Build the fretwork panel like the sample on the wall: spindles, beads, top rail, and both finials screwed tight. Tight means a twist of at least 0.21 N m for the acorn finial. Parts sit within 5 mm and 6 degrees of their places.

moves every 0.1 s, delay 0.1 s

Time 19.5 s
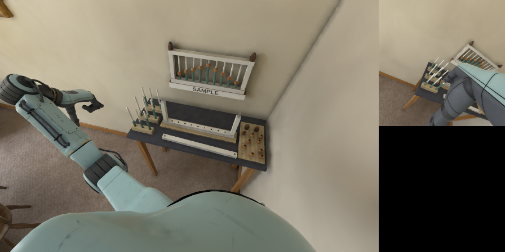C554 R392637360500600500547500588081t520487647i520621650m508553590r487549580e441624287 E528553

B500500557
R500500499 B500500560
B500500562
B500500563
B500500561
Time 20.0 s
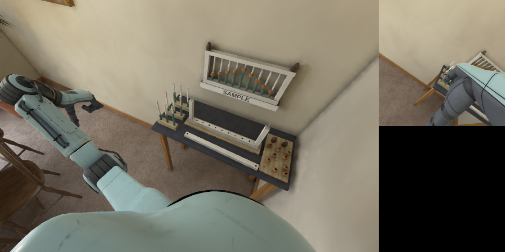C554 R392637360500600500547500588081t520487647i520621650m508553590r487549580e441624287 E528553

B500500558
B500500553
B500500547
B500500539
B500500531
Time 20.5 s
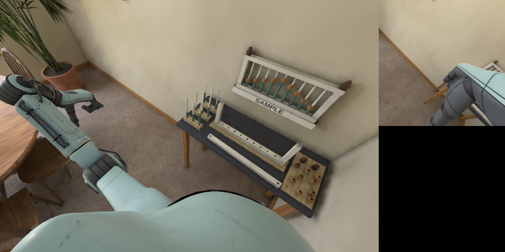C554 R392637360500600500547500588081t520487647i520621650m508553590r487548580e441624287 E528553

R501500501 B500500521
B500500512
R502499501 B503500504
B513500500
B527500499
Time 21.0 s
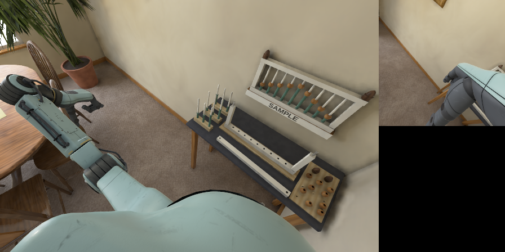C554 R392637360500600500547500588081t520487647i520621650m508553590r487548580e441624288 E528553

B539500500
B544500501
B543500501
B537500500
B525500500
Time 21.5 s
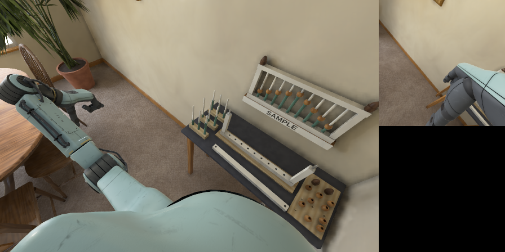C554 R392637360500600500547500588081t520487647i520621650m508553590r487548580e440624286 E528553

B510500500
R499499497
hold
hold
hold
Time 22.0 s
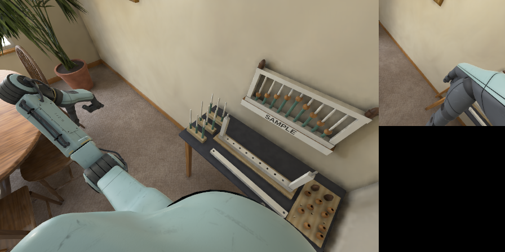C553 R393636360500600500547500588081t520487647i520621650m508553590r487548580e441624288 E528553

hold
hold
hold
hold
hold
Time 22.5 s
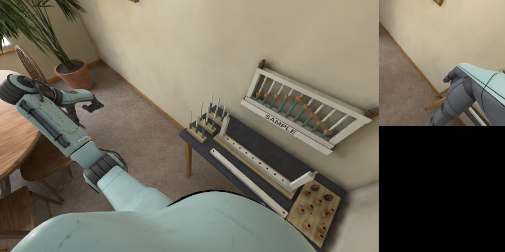C554 R393637360500600500547500588081t520487647i520621650m508553590r487548580e441624288 E528553

E498500
E482500
E452500
E419500
E396500
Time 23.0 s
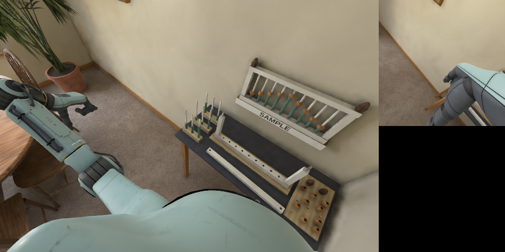C554 R383637351500600500540500592081t520487647i520621650m508553590r487548580e437624283 E524553

E389501
E401501
E431500
hold
hold
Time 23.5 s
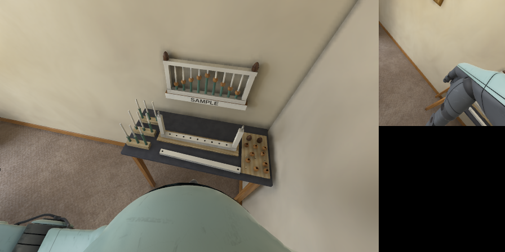C554 R336636273500600500488500599081t520487647i520621650m508553590r487548580e417624240 E494553

hold
hold
hold
hold
R502501502i500501500
R510505514t500503501i500497500
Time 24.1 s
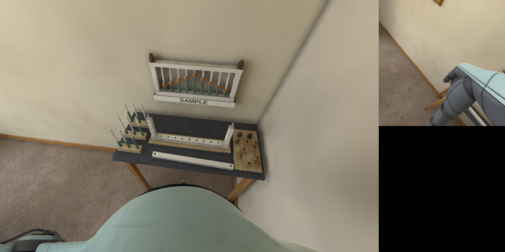C554 R333637264500600500483500599081t520487647i520621650m508553590r487548580e416624236 E491553

R519510528t500507501i500493500
R526513537t500510501i500491500
R530513540t500511500i500491500
R532512540t500510500i500491500
R531513540t500510500i500490500
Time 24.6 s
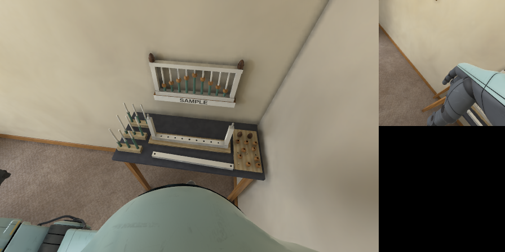C554 R346642281500600500483500599062t520500649i520609650m508553590r487548580e423634243 E491553

R531513540t500510500i500489500
R531513540t500511500i500489500
R531512540501501500500t500511500i500489500
R532512539t500510500i500490500
R533511538501501499500t500510500i500490500
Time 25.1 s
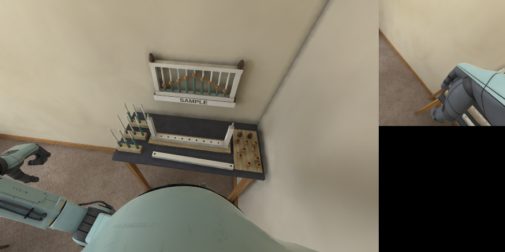C554 R363649303499600500484500599037t520516649i520592650m508553589r487548580e436645255 E491553

R533510538501502499500t500510500i501490500
R534509538t500510500i500495500
R536509537501502500500t500501500
R537507536501502500500t501506498i501491498m500500499r500500498
R538506535501502500500t500501500i500498500m500500501r500500499
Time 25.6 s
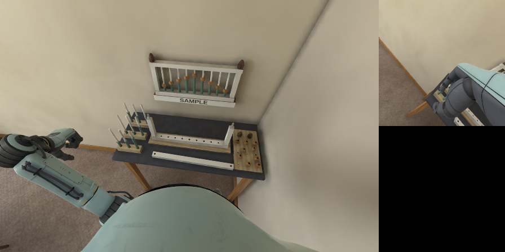C554 R382655325500600501487499599021t520527649i520582650m508552589r487548580e448652264 E491553

R538507535502503500500t500504500m500500501
R538508535r500500501
R538509534501502500500t500507499i501493499m500500499r499500500
R538510534502503500500t501515496i502483495m500499496r500500497
R537511534502503500500t499500500i499502500m500501500r500500501
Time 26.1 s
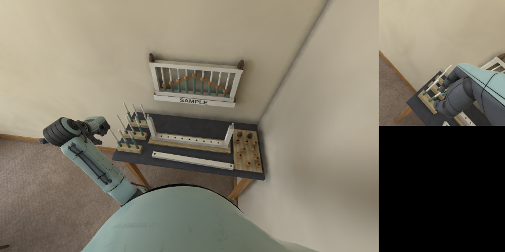C554 R403659344499600503491497600010t520535648i521575649m508552589r486549579e461657270 E491553

R537511533502502500500m500500501
R535511532502502500500t499492502r500500502
R531511529501502500500
R522514519i500501500
R512514510501501500500
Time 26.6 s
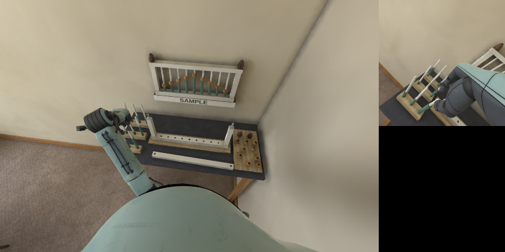C554 R421666362499600505494495600014t519533648i520580650m508552589r487548580e471660275 E491553

R504509504
hold
hold
hold
R501508500t500501500i500499500
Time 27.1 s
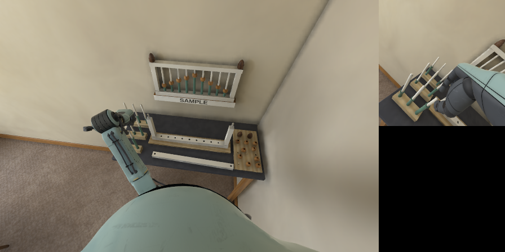C554 R423669364499600506495494600014t519532648i520580650m508552589r487548580e474661274 E491553

R501515500t500505500i500496500
R500518500
R500516501t500504500i500496500
R500513500t500503500i500496500
R500508500t500503500i500496500
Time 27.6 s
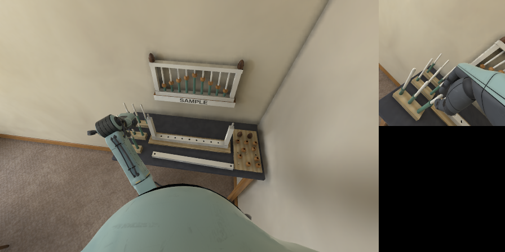C554 R424677364499600506495494600007t519537648i521575650m508552589r487548580e476663271 E491553

R500503500t500503500i500496500
Rt500504500i501496500
R500500500i501495500
Rt500504500i501495500
Rt500501500i500495500
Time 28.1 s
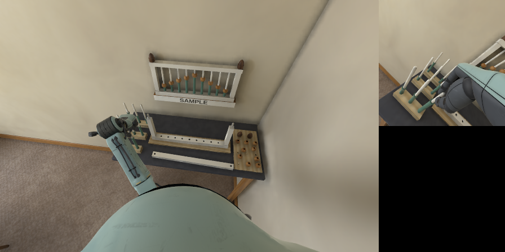C554 R423678364499600506495494600000t520542649i522569650m508552589r487548580e477663271 E491553

Rt500502499i500497499r500500499
Rt501506498i501494498m500500497r500500497
Rt501511497i501492497m500500496r500500496
R500499500t501510497i501492497m500500496
R500493500t501510497i502490496m500500496r500500497
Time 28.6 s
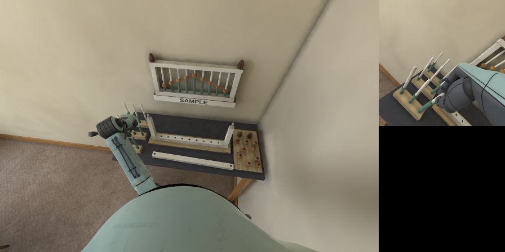C554 R423678364499600506495494600000t519543648i522567650m508552586r487549576e477663270 E491553

R500487500m500500496r500500497
R500481500m500500496r500500497
R501478500i501491497m500500496r500501497
R503480500m500500496r500501497
R506484501
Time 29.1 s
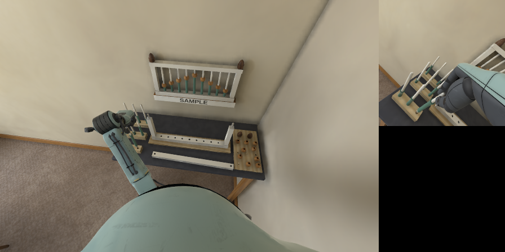C554 R424669364499600506495494600000t519544648i522567650m508552580r487549572e475662273 E491553

R511491502m500501497r500501497
R517496503
R525498505
R532499506m500501499r500502499
R541499507
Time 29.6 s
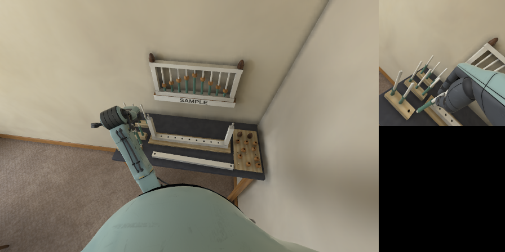C554 R433666366499600506495494600000t519544648i522567650m508554576r487550568e477662275 E491553

R548499508
R551499509500500499500
R552498510
R552498510
R552499509
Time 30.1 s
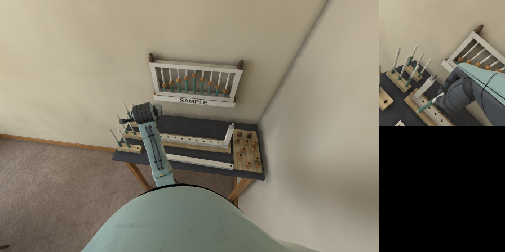C554 R460665371500600506495494600000t519544648i522567650m508554576r486552568e488664275 E491553

R552499509
R552498509
R551498509
R548499509
R541500508
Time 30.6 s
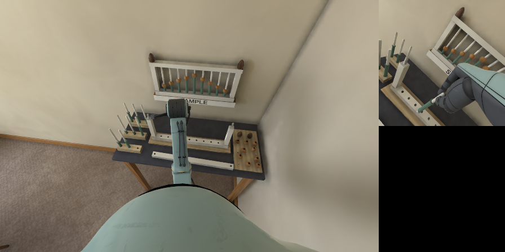C554 R489664376499600506495494600000t519544648i522567650m508554576r486552568e499664277 E491553

R534500506
R524502504
R515505503
R507505501
R502504500
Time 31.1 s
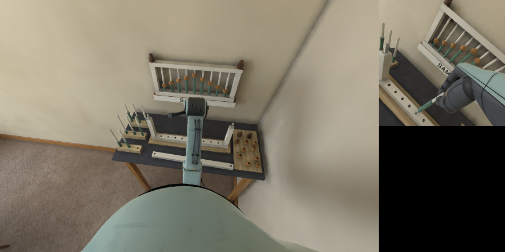C554 R503666379500600506495494600000t519544648i522567650m508554576r486552568e505664279 E491553

R500504500
R500503500
hold
hold
R500504499
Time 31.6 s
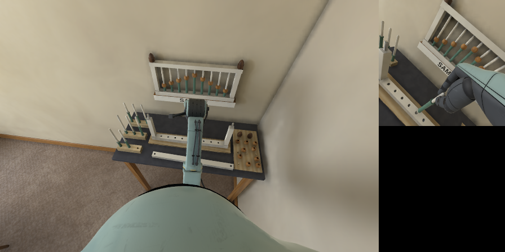C554 R504667379500600506495494600000t519544648i522567650m508554576r486552568e505664278 E491553

R499507498
R499509498
R500508499
R500505500
hold
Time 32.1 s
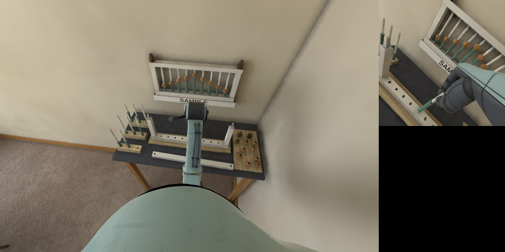C554 R503671378500600506495494600000t519544648i522567650m508554576r486552568e505665275 E491553

hold
hold
R500505500
R500510500
R500511500
R500508500
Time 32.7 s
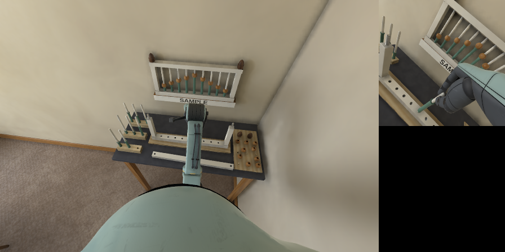C554 R503673378500600506495494600000t519544648i522567650m508554576r486552568e505666274 E491553

hold
R500501500
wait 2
R500501500t501507498i501493498
Rt500502499i500498499
Rt500499500i500501500
hold
R500501500t500499500
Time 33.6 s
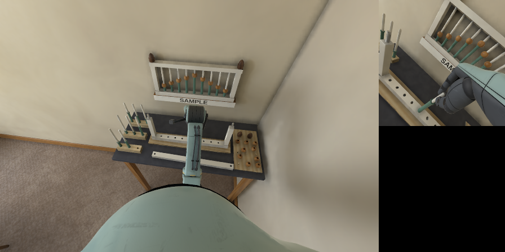C554 R503675378500600506495494600000t519542648i522569650m508554576r486552568e505666273 E491553

R500499500i500501500
R499488500t500497500i499503500
R497477500t501493500i499508500m500498503r500498503
R490480499t501491500i499510500m500499505r500497507
R480489497t500494500m500499509r500497508
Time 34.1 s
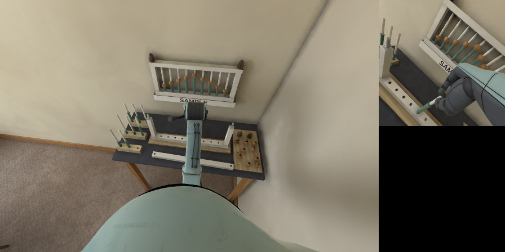C554 R502669378500600506495494600007t519537648i521574650m508553577r487551570e505665275 E491553

R465496495m500501506r500499507
R453498494m500500503r500499505
R446499493m500500503r500500503
R446499493m500500503
R446499493
